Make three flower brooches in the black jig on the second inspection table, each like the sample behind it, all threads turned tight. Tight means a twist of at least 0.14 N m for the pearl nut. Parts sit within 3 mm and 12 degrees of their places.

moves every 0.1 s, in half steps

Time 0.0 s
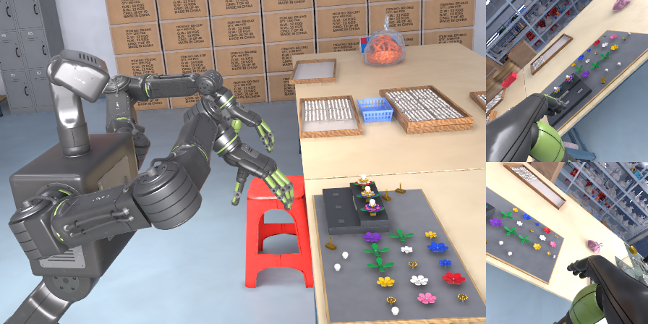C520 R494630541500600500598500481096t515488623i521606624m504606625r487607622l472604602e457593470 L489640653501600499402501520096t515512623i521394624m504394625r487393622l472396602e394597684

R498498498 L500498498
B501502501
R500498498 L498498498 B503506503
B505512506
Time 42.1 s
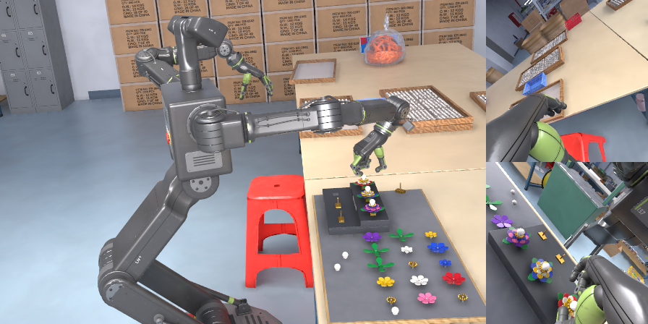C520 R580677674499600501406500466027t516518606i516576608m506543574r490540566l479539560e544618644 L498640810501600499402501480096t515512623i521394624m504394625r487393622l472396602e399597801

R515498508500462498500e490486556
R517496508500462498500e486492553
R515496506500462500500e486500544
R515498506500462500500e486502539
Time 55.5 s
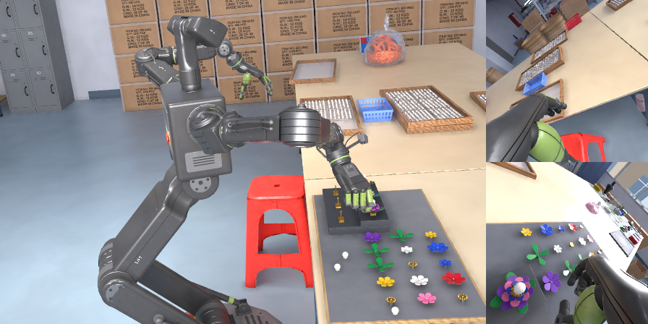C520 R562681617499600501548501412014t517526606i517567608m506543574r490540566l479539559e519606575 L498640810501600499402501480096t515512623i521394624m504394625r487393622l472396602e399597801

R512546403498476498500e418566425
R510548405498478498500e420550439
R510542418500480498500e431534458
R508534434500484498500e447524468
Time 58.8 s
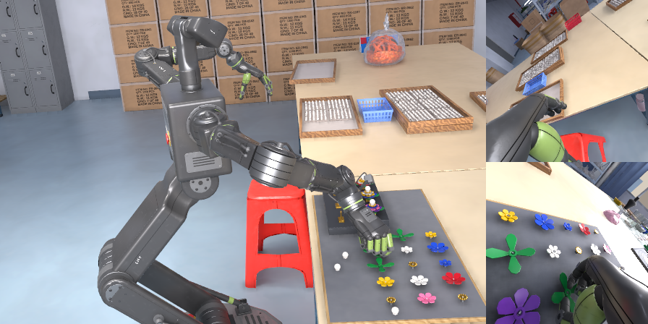C520 R568701593500600500566501425006t517531608i518559610m506543574r490540566l479539559e503619561 L498639810501600499402501480096t515512623i521394624m504394625r487393622l472396602e399597801

Rt500505499
Rt500506499i501492498
hold
Rt500502498i500496497
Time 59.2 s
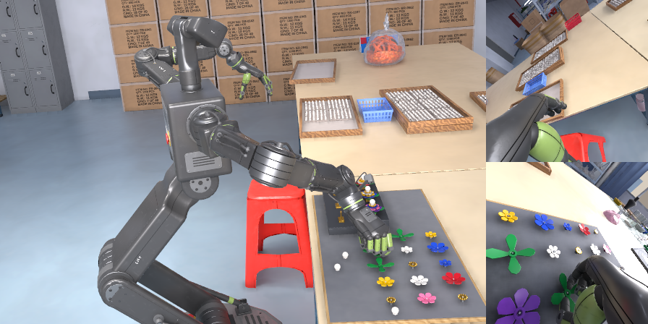C520 R568700593500600500566500425005t517531609i518558611m506543574r490540566l479539559e503619561 L498639810501600499402501480096t515512623i521394624m504394625r487393622l472396602e399597801

Rt501504497i501494496m500500498r500500499l500500499
Rm500500497r500500497l500500498
Rm500500497l500500497
Rm500500497r500500497
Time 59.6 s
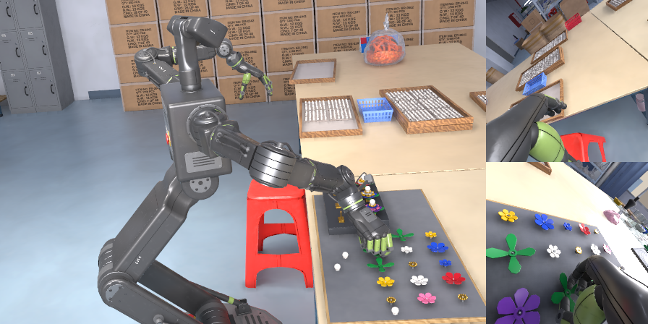C520 R568701593500600500566501425005t518531608i518558610m506544571r490540563l478539557e503619561 L498639810501600499402501480096t515512623i521394624m504394625r487393622l472396602e399597801

hold
Rm500500497r500501498l501501499
hold
R502494500
R502484500
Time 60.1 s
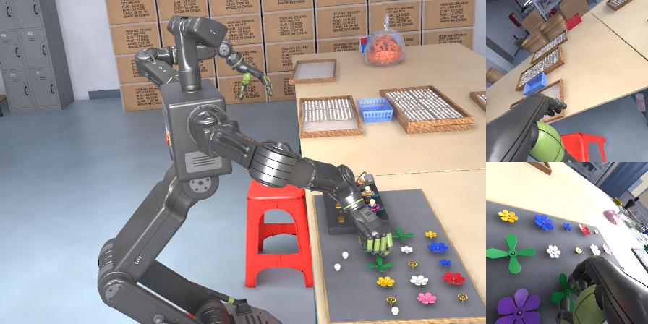C520 R568700593499600500566501425005t518531608i518558610m507544568r490541561l479540556e503619561 L498639810501600499402501480096t515512623i521394624m504394625r487393622l472396602e399597801

R502474500
R499470504
R488470526500498500500
R475470552
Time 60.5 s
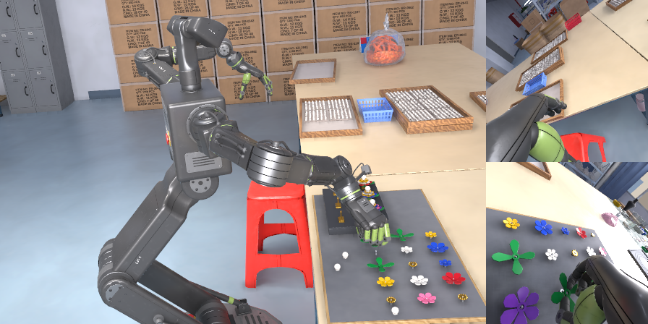C520 R566694597500600500567501425005t518531608i518558610m507544568r490541561l479540556e501618561 L498639810501600500402501480096t515512623i521394624m504394625r487393622l472396602e399597801

R466468570
R460470581500498500500
R458472587
R457478589500498500500
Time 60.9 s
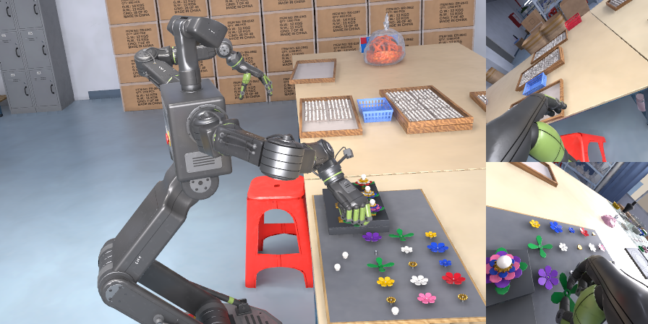C520 R557687615501600500567500426005t518531608i518558610m507544568r490541561l479540556e508617565 L498639810501600499402501480096t515512623i521394624m504394625r487393622l472396602e399597801

R456484587e566484551
R458488583500498502500e567486557
R466492570
R475498550500498502500
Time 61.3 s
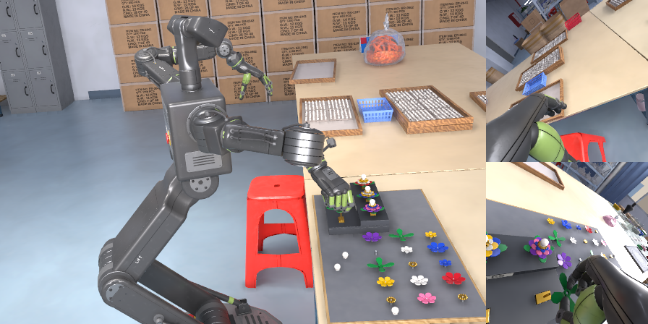C520 R548685632500600500568500427005t518531608i518558610m507544568r490541561l479540556e522615576 L498640810501600499402501480096t515512623i521394624m504394625r487393622l472396602e399597801

R488500526
R495500507
hold
hold
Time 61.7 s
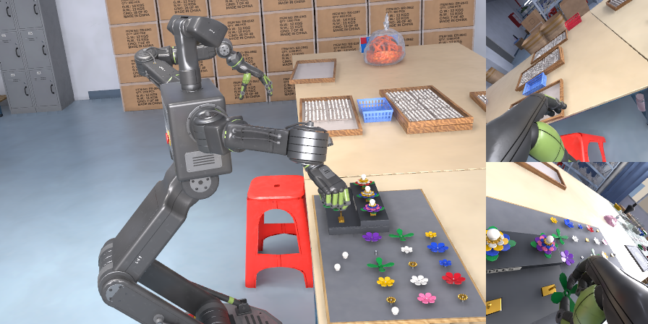C520 R547685634500600500569500427005t518531608i518558610m507544568r490541561l479540556e525615579 L498640810501600499402501480096t515512623i521394624m504394625r487393622l472396602e399597801

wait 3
R502498498
hold
R502500498
hold
hold
R510506502
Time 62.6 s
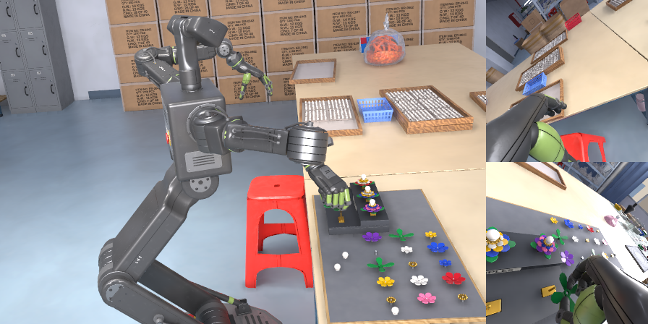C520 R547685633500600500569500427005t518531608i518558610m507544568r490541561l479540556e525615579 L498640810501600499402501480096t515512623i521394624m504394625r487393622l472396602e398597801

R521512505
R521514505
R515514504
R506512501
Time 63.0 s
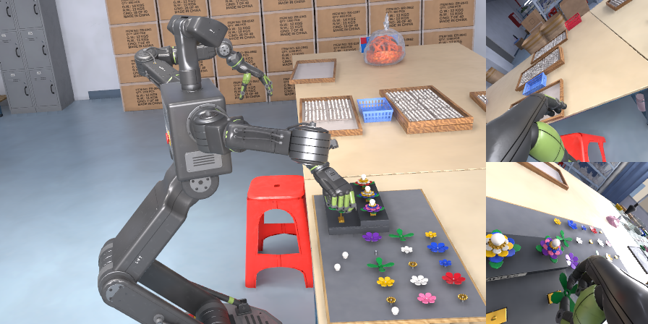C520 R551688635500600500569500427005t518531608i518558610m507544568r490541561l479540556e526616581 L498640810501600499402501480096t515512623i521394624m504394625r487393622l472396602e398597801

R502508498
R500508498
R500512498
R500518498
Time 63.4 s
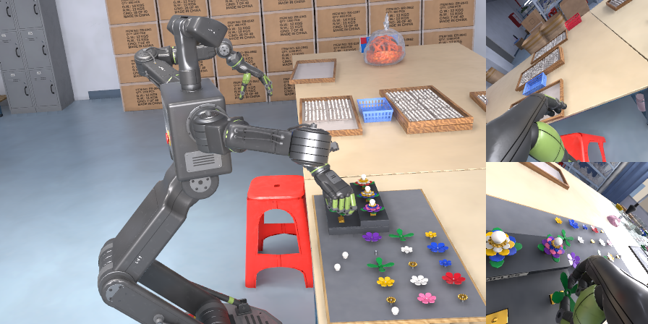C520 R551690635500600500569500427003t518532607i518557609m507543568r490541561l479540556e527617581 L498640810501600499402501480096t515512623i521394624m504394625r487393622l472396602e399597801

R500522498l500500499
R500518500t500502499
R500512500i500499500
Rt500501500
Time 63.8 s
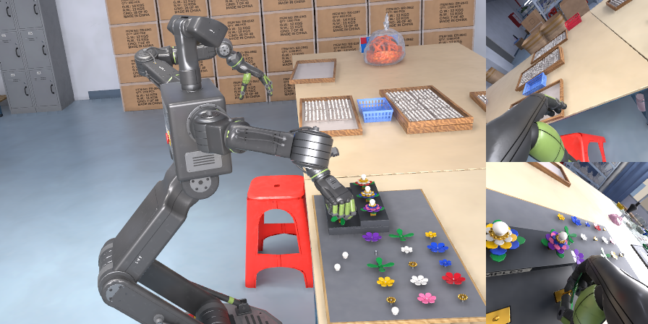C520 R551694635500600500569500427000t518535605i519552607m507543568r490541561l479540555e527619582 L498640810501600499402501480096t515512623i521394624m504394625r487393622l472396602e399597801

Rt500501500i500498500
hold
Rt500502500
hold
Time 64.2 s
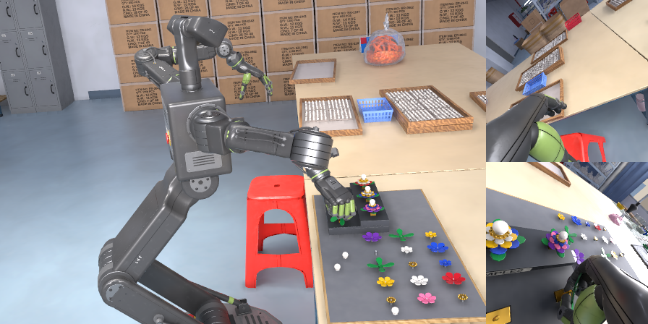C520 R551694635500600500569500427000t518536606i519552607m507543568r490541561l479540555e527619582 L498640810501600499402501480096t515512623i521394624m504394625r487393622l472396602e399597801

hold
Rt500500499i500499500
Rt500498500i500501500
Rt500496500i499503500
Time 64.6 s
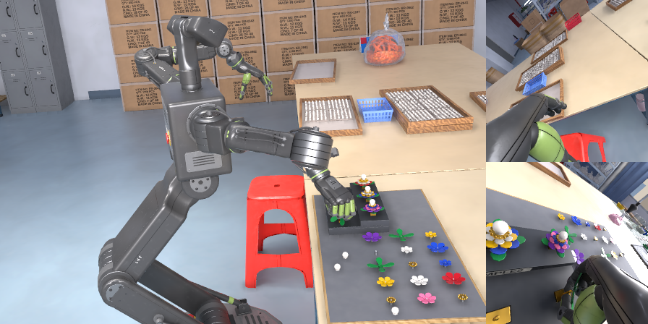C520 R551694635500600500569500427000t518535606i519552608m507543568r490541561l479540555e527619582 L498640810501600499402501480096t515512623i521394624m504394625r487393622l472396602e399597801

Rt500494501i499506500
Rt499485501i498516500m500500502r500500502l500500502
Rt499491500i498516500
Rt499493500i498513500m500500505
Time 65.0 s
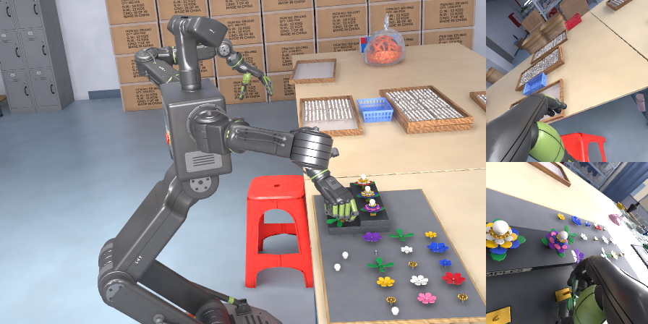C520 R551694635500600500569500427018t517523606i517568608m507543570r490541563l478540556e527619582 L498640810501600499402501480096t515512623i521394624m504394625r487393622l472396602e399597801

Rr500500502l500500502
Rm500500503
Rt499496500i499506500r500500502
R500494500t498489509i498513511m500500501r500500502l500499501
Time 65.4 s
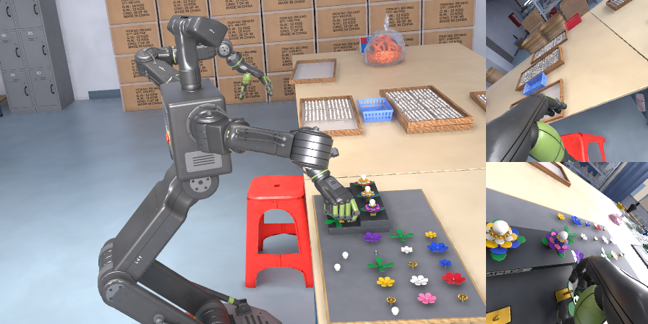C520 R551694635500600500569500427025t516519607i516575608m506543573r490541565l478540558e527619582 L498640810501600499402501480096t515512623i521394624m504394625r487393622l472396602e399597801

R498488502t499489510
R498490500t499492508
R498496498t499497503i501503502l501500501
R500500498t499498502i501502501
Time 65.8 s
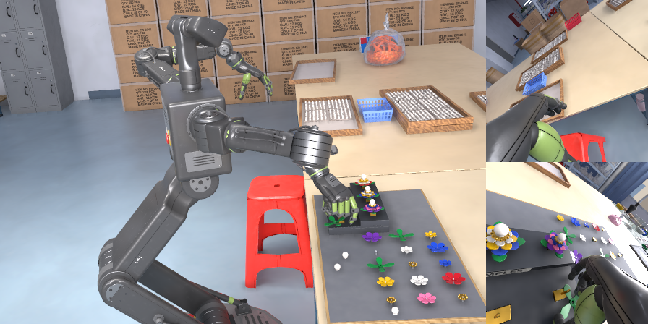C520 R551693635500600500569500427040t515509617i515585619m506543574r490541566l479539559e527619582 L498640810501600499402501480096t515512623i521394624m504394625r487393622l472396602e398597801

R502500500500500500500t500499501i500502500
hold
hold
R500500498t501499500i500499500
R500498498
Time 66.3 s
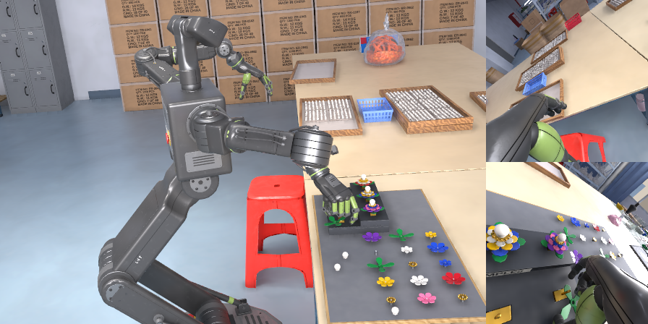C520 R551693635500600500569500427041t515509617i515586619m506543574r490541566l479540560e527619582 L498640810501600499402501480096t515512623i521394624m504394625r487393622l472396602e399597801

R500488498
R500476500
R500466500
R500464498500498500500t499503497i500495493
